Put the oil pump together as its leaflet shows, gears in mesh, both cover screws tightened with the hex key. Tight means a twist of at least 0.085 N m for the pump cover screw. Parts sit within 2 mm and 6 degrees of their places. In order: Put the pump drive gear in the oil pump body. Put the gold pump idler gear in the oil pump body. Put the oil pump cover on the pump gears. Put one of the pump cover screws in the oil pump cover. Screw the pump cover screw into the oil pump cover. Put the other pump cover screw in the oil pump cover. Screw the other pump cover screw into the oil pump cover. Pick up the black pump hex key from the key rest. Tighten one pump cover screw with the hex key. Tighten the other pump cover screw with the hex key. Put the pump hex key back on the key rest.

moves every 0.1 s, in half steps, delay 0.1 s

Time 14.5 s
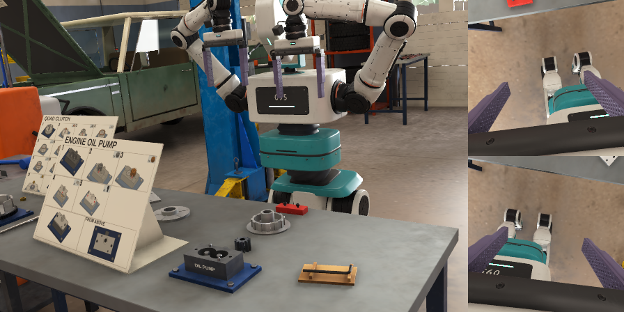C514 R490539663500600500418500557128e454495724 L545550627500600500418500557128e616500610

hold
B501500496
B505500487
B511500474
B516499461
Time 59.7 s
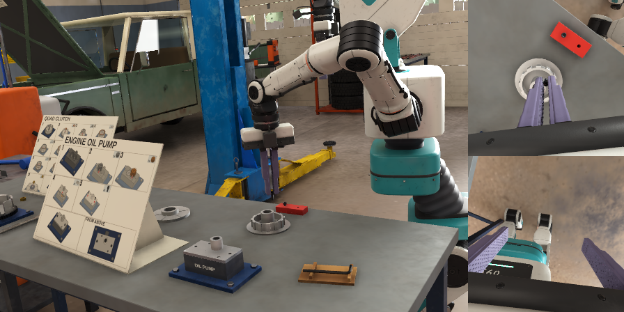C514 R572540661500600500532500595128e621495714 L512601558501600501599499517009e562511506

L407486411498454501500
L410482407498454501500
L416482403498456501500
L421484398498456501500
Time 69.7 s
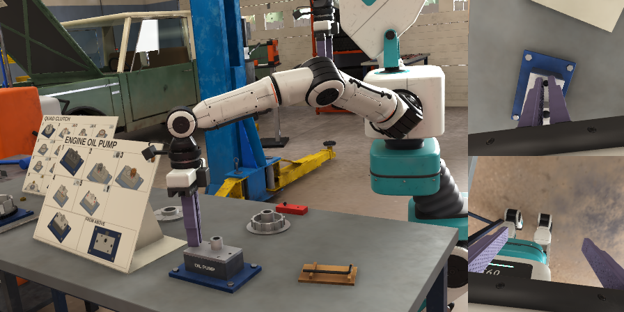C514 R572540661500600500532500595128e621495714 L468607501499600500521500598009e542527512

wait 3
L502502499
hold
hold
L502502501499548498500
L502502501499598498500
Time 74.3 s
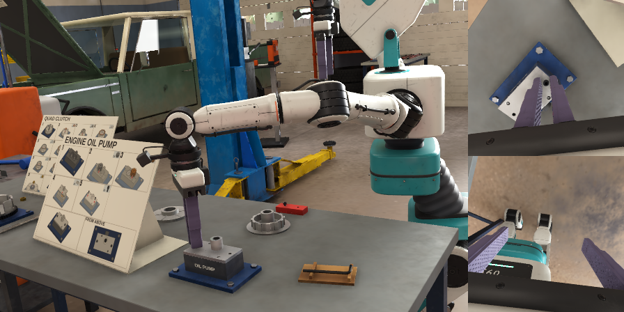C514 R572540661500600500532500595128e621495714 L469608501500600500467500594015e544538504

L500500500500386500500
L500500500500384500500
L500500500500384500500
L500500500500384500500e500498500
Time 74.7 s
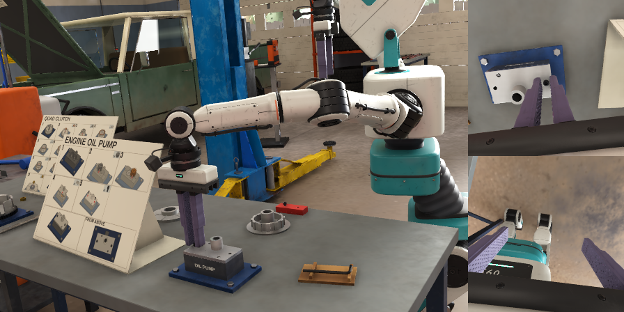C514 R572540661500600500532500595128e621495714 L469607501500600500411500546015e544537505

L500500500500384500500
L500502500500384500500
L499498502500384500500
L500500500500384500500
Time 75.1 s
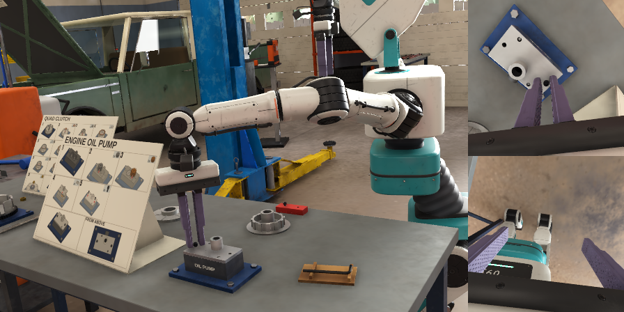C514 R572540661500600500532500595128e621494714 L469607501500600500409500460015e544536505

L500500500499384502500e502498499
L500500500499384502500
L500500500502384501500
L500500500502384501500
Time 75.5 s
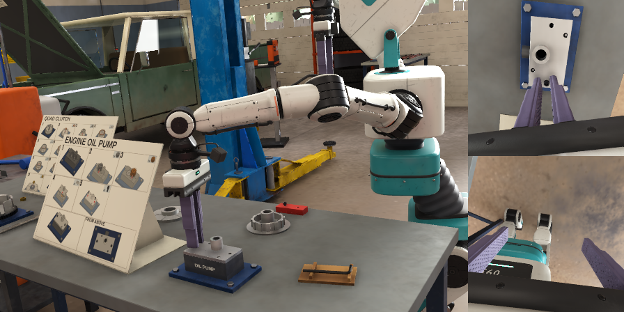C514 R572540661500600500532500595128e621495714 L469608501500600500474500403015e544535506

L500500500500382500500
L500500500500384500500
L500500500500384500500e497494503
L500500500500384500500
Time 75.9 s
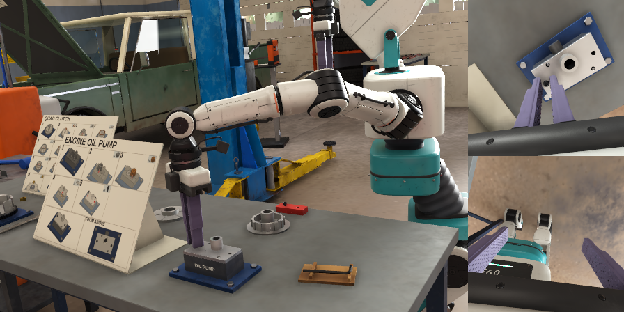C514 R572540661500600500532500595128e621495714 L469607501500600500559500419015e543533507

L500500500500384500500
L500500500500384500500
L500500500500384500500
L500500500500384500500e498494506
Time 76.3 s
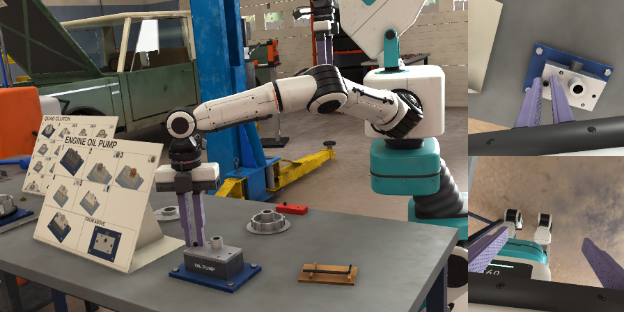C514 R572540661500600500532500595128e621495714 L469607501500600500600500495015e543531509

L500500500500384500500
L500500500502384501500
L500498500500384500500
L500500500500392500485
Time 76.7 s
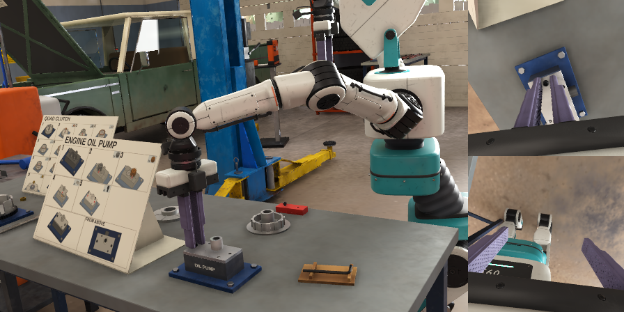C514 R572540661500600500532500595128e621495714 L469608501499600500567500575015e543529510

L500500500500434500500
L500500500500478500500
hold
hold
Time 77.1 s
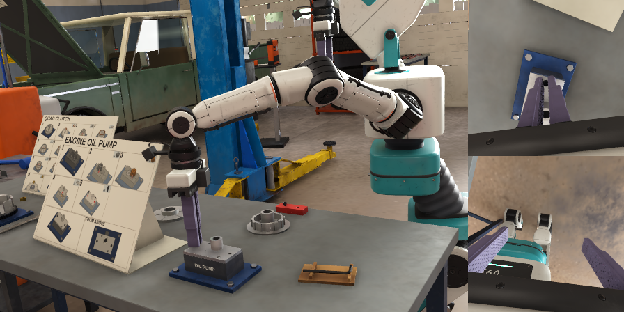C514 R572540661500600500532500595128e621495714 L469607501499600499520501598009e542527512

hold
L502500501501550498500
L502500501501598498500e504516487
L502500501500614500500
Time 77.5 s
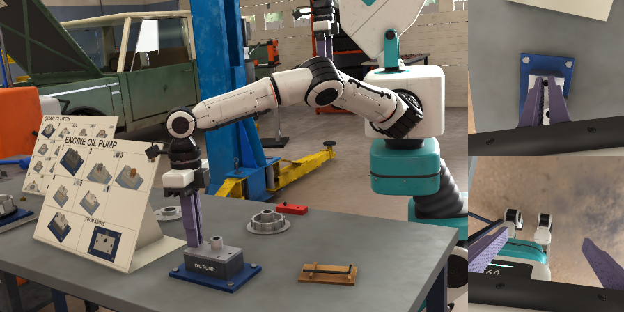C514 R572540661500600500532500595128e621495714 L469607501500600499546501589009e542527512

L500500500500616500500
L500500500500616500500
L500500500500616500500
L500500500500616500500
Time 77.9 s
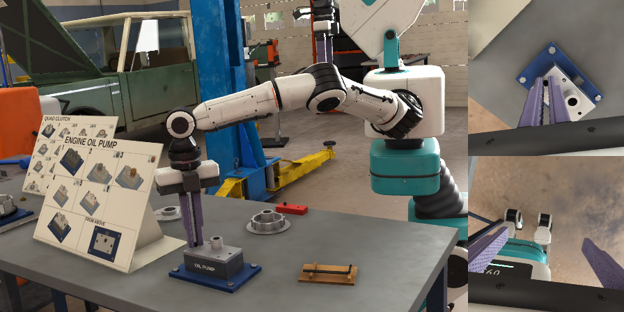C514 R572540661500600500532500595128e621495714 L469607501500600500598500521009e543530509

L500500500500616500500
L500500500500616500500
L500500500500616500500e503514490
L500500500500616500500
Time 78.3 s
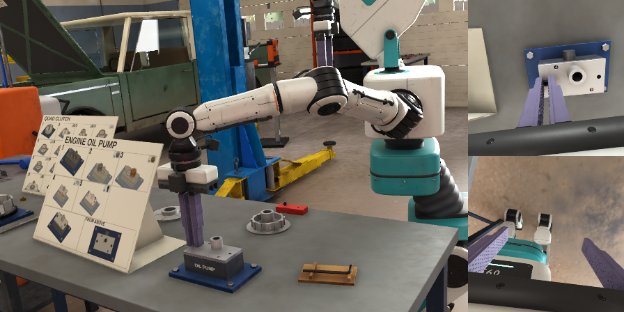C514 R572540661500600500532500595128e621495714 L469607501500600500578500437009e543532508

L500500500500616500500
L500500500500616500500
L500500500500616500500
L500500500500616500500
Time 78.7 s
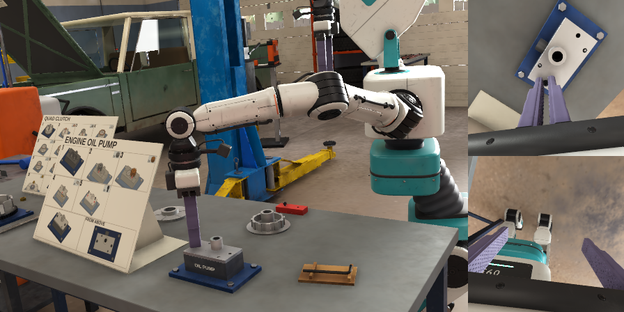C514 R572540661500600500532500595128e621495714 L469608501500600500500500400009e544534506

L500500500500616500500
L500500500500616500500e502514492
L500500500500616500500
L500500500500616500500
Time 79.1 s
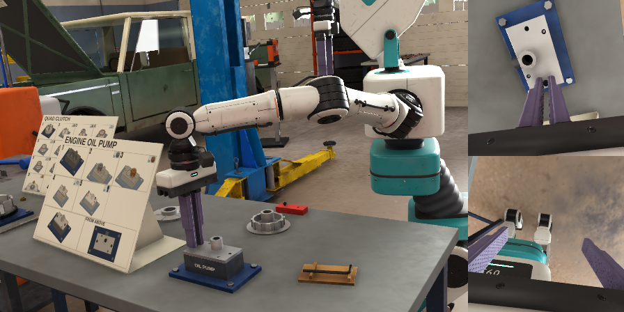C514 R572540661500600500532500595128e621495714 L469608501500600500422500437009e544536505

L500500500500616500500
L500500500500616500500
L500500500500618500500
L500500500500618500500
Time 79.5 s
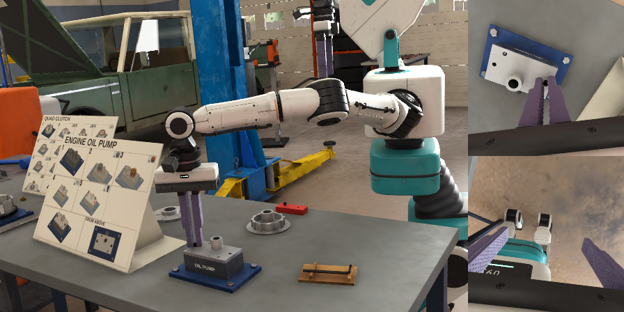C514 R572540661500600500532500595128e621495714 L469608501500600500402500521009e544537505

L500500500500616500500e501510496
L500500500499616502500
L500500500499608502510
L500500500500566500506
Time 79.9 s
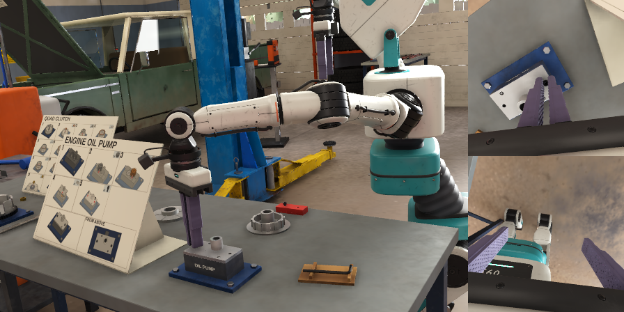C514 R572540661500600500532500595128e621495714 L469608501499600500455500589009e544538504

L500500500500522500500
hold
hold
hold
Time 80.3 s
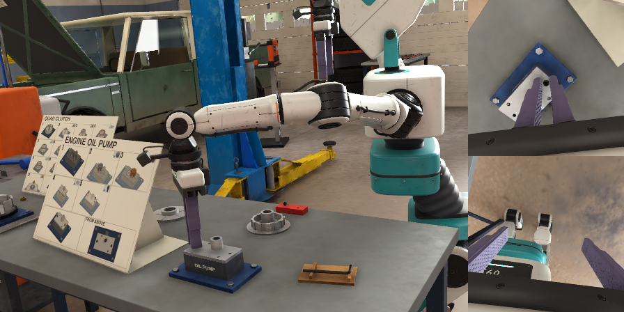C514 R572540661500600500532500595128e621495714 L469608501499600500473500596015e544539504

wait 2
L499500502500452500500
L499500502500402500500
L502500501501384498500e497498503
L502500501501384498500
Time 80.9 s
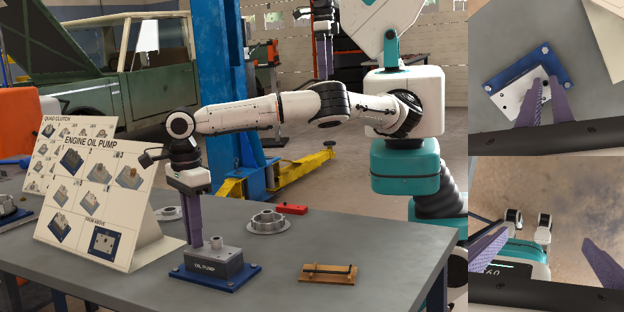C514 R572540661500600500532500595128e621495714 L468608501499600500431500573015e544538504

L500502500500384500500
L500500500500384500500
L500498500500384500500
L498500499500384500500e502500501
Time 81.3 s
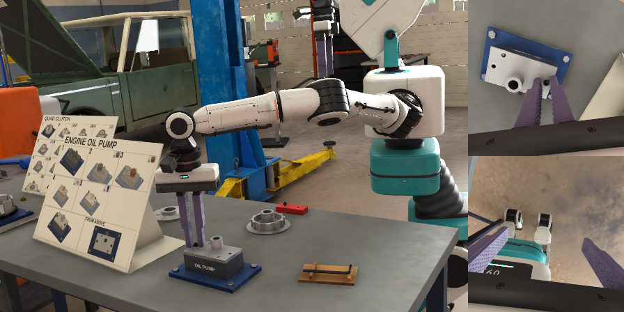C514 R572540661500600500532500595128e621495714 L469608501500600500400500503015e544537505

L500500500500384500500
L501502498500384500500
L500500500499384502500
L500500500499384502500
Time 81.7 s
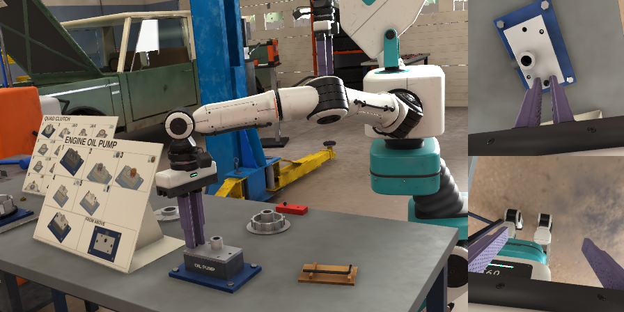C514 R572540661500600500532500595128e621494714 L469608501500600500434500424015e543536506

L500498500500384500500
L500500500500384500500e499496504
L500500500500384500500
L500500500502384501500
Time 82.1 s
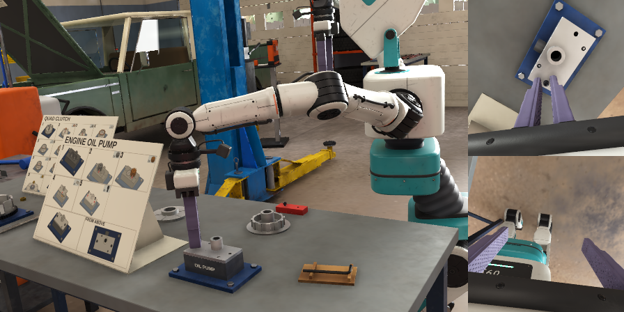C514 R572540661500600500532500595128e621495714 L469608501500600500518500402015e543534506

L500498500500384500500
L500500500500384500500
L499500502500384500500e499494504
L500500500500384500500
